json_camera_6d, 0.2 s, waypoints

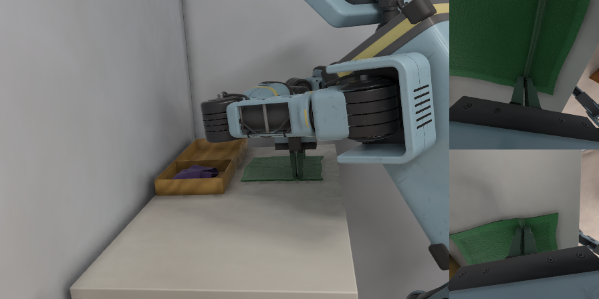R 242 16 1579, 8 97 24, 97 -3 -22, 4. L 203 66 1386, 8 97 25, 97 -3 -23, 5. Base. Camera 1206, -8 -97 -24
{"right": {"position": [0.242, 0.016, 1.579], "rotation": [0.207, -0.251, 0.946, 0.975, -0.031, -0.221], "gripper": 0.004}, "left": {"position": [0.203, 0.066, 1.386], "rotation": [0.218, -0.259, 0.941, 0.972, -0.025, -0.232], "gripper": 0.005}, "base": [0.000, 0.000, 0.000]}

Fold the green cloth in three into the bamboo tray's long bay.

{"right": {"position": [0.231, -0.013, 1.579], "rotation": [0.207, -0.249, 0.946, 0.978, 0.021, -0.208], "gripper": 0.002}, "left": {"position": [0.193, 0.036, 1.385], "rotation": [0.218, -0.256, 0.942, 0.975, 0.026, -0.219], "gripper": 0.003}, "base": [0.000, 0.000, 0.000]}
